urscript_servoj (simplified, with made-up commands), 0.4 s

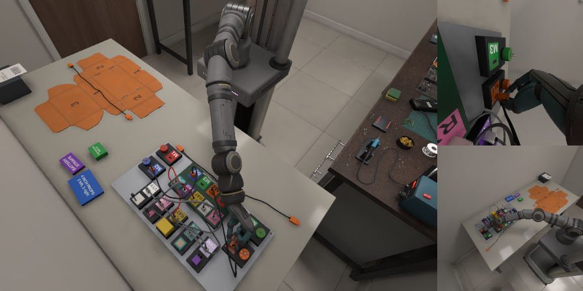R joints -25 81 33 44 18 7 -115, 597 473 47, 71 16 -69, -15 99 7, 3, tips 13 29 104, 15 52 106, 6 38 53. Torso joints 579. Base. Camera 748 511 696, -45 -36 -82, -67 74 5
servoj([-0.4417, 1.4067, 0.5785, 0.7612, 0.3144, 0.1154, -2.0135])
rq_move(244)
set_thumb([0.013, 0.029, 0.104])
set_index([0.015, 0.052, 0.106])
set_middle([0.006, 0.038, 0.053])
set_torso([0.579])
set_base([0.000, 0.000, 0.0000])

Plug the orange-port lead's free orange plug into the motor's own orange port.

servoj([-0.4561, 1.4110, 0.5421, 0.7228, 0.3021, 0.1844, -2.0072])
rq_move(255)
set_thumb([0.014, 0.042, 0.100])
set_index([0.016, 0.034, 0.100])
set_middle([0.006, 0.037, 0.053])
set_base([0.000, 0.000, -0.0001])
